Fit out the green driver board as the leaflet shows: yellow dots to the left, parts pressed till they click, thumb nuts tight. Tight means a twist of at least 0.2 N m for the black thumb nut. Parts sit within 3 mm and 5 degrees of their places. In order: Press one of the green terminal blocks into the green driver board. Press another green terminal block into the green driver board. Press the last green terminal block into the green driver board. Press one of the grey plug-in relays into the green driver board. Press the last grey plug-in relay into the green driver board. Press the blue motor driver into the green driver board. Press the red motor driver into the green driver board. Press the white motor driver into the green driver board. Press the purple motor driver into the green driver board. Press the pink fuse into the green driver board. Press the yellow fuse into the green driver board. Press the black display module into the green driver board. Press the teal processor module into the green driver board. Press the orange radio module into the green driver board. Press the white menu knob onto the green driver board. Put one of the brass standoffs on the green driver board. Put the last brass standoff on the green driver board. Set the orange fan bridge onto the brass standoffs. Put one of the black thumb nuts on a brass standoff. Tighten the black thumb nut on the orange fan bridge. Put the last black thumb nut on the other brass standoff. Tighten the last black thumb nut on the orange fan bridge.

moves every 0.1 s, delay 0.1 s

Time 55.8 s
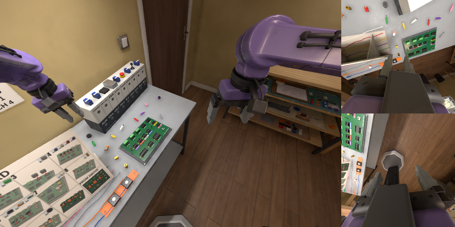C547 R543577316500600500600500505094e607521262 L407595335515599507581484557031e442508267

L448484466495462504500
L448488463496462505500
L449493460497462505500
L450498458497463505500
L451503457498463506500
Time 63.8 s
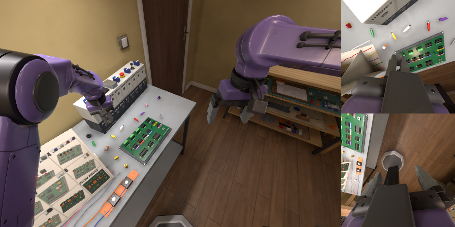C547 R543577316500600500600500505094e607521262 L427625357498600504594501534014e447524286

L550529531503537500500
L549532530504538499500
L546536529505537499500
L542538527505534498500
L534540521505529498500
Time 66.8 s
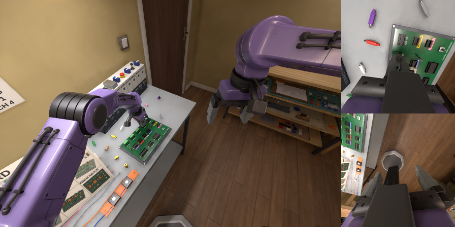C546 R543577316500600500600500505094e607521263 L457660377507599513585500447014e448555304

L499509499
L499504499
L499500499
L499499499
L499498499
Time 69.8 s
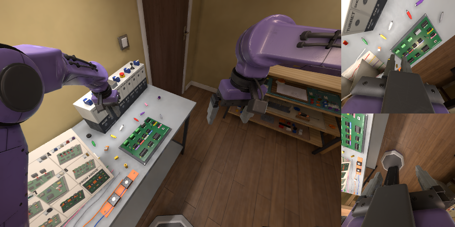C547 R543577316500600500600500505094e607521262 L433614356504600504600496508020e445520283

L455468465495474500500
L454469465496473501500
L453472464496473502500
L452475463495473503500
L451479461495473503500
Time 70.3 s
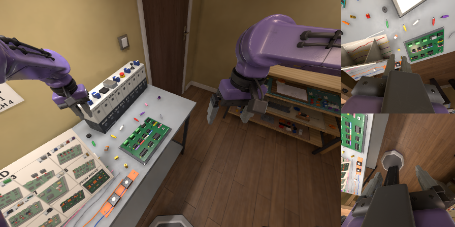C547 R543577316500600500600500505094e607521262 L412600340502600500587498549020e442511271

L450484461495474504500
L449489460495474504500e498496494
L449492459496475503500e496498497
L449495459496475503500e492498498
L450497459497476503500e487499498
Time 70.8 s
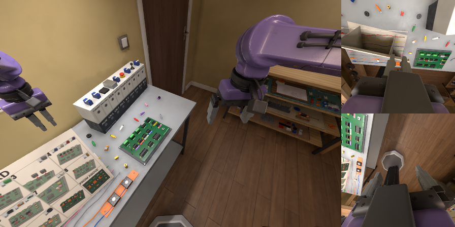C547 R543577316500600500600500505094e607521262 L389593322499600494560506580020e441508266

L450499458498476502500e484499498
L450500458499476501500
L450502458500477501500
L451504458501478501500e482504505
L453507457502478501500e482506506
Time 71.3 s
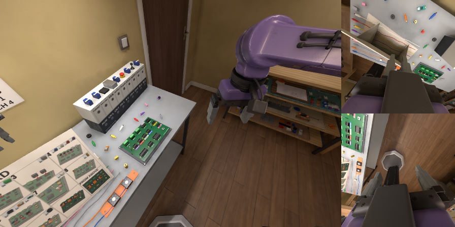C547 R543577316500600500600500505094e607521262 L366593303500600492526508596020e432507264

L454509457503478501500
L455513457503478501500
L456517456503478501500
L457520456503478500500
L457522456503478500500
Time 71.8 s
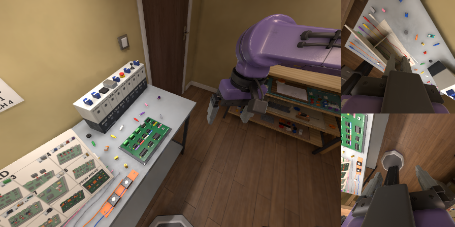C547 R543577316500600500600500505094e607521262 L345599283502600497491503600020e420509264

L458524458502479499500
L458527460501479499500
L458531462499479498500
L459535463498478497500
L463539465498479496500
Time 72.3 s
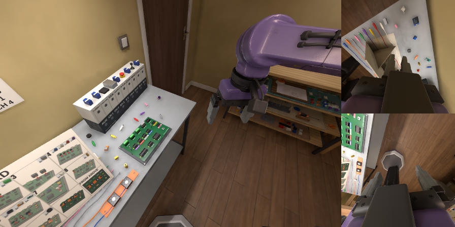C547 R543577316500600500600500505094e607521262 L326611264506600501458502591020e400517260

L467544468498479496500
L475548469499481496500
L485551469501482497500
L496553469504485498500
L507553470506488499500
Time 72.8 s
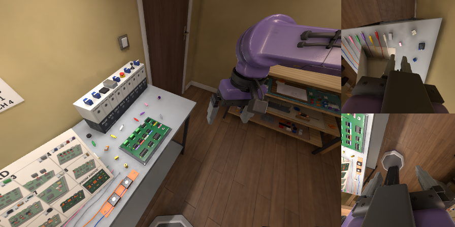C547 R543577316500600500600500505094e607521262 L314632249513599503432507573020e381534255

L513552474507490500500
L514548480506492501500e488519491
L511537488504494501500e491517499
L506520494502497501500e496510503
hold
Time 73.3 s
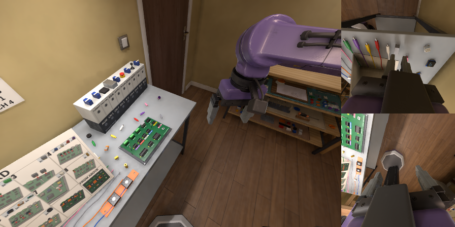C547 R543577316500600500600500505094e607521262 L319654240513598513423501563020e373544249

hold
hold
hold
hold
L501510499501499500500
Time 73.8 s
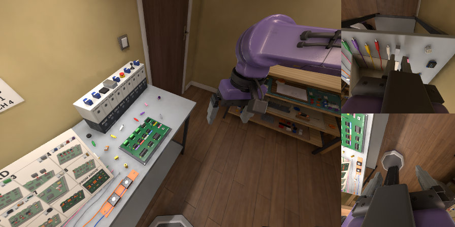C547 R543577316500600500600500505094e607521262 L319654240512598514422501563020e373544249

L502517499501498500500
L502516499
hold
hold
hold
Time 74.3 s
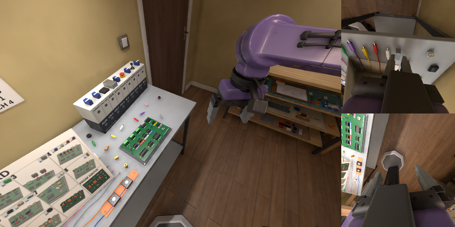C547 R543577316500600500600500505094e607521262 L320659239512598515421500562020e372547248

hold
hold
hold
L501505499500500500506
L502509500
L502514500
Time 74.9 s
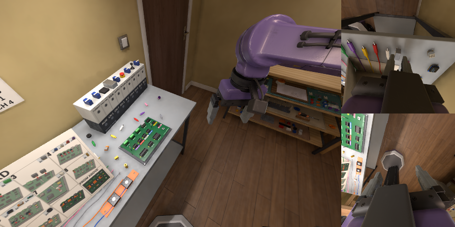C547 R543577316500600500600500505094e607521262 L320660239512598515421500562026e372547248

L501514500500500500497
L501512500
L501508500
L500504500
hold
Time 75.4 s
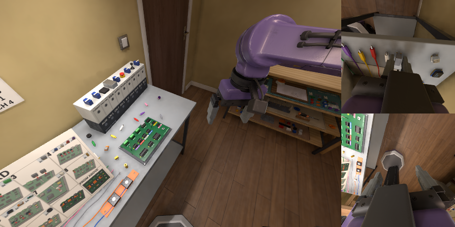C547 R543577316500600500600500505094e607521262 L321665239512598515421500562023e370551247

hold
hold
L500500500500500500477
hold
hold
hold
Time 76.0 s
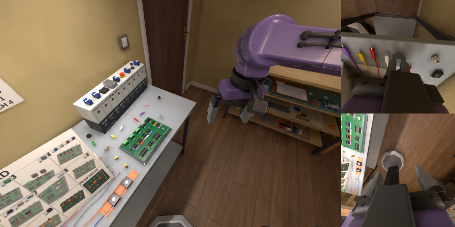C547 R543577316500600500600500505094e607521262 L320666239512598515421500562014e370551247

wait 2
L500490500
L499479502499500500500
L497466505498499499500
L496458508497498498500
L492451514496497498500
L490447520494497497500
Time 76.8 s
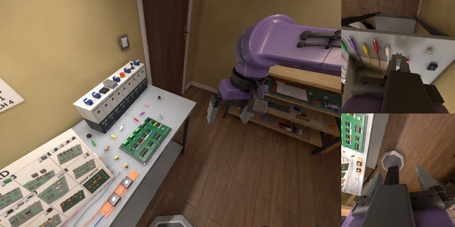C547 R543577316500600500600500505094e607521262 L319655241512598513421502561014e373545250

L491447528494497497500
L496449534494497498500
L504452539496498500500
L512455541498499502500
L520459543500501503500
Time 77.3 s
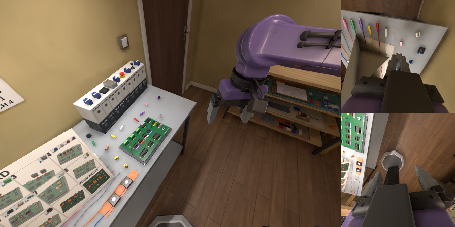C547 R543577316500600500600500505094e607521262 L317631254514599505418509556014e382535259

L526462543501502504500
L533467543502503504500
L537471542502503504500
L541475541503504504500e548476515
L544477540503504504500
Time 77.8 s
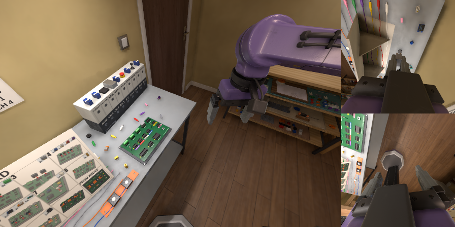C547 R543577316500600500600500505094e607521262 L329614274507600506419503559014e400521267

L546479538503505504500
L548479537503506504500
L548480537502507503500
L548481538501508501500
L547483540500509499500
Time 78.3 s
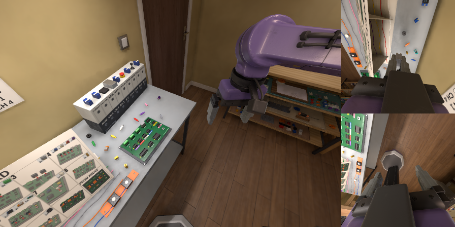C547 R543577316500600500600500505094e607521262 L350604292501600509424494565014e424512271

L546485542499510498500e533499504
L546488543498510495500e526502505
L547490543497509492500
L549490543497507489500
L550490542498504488500
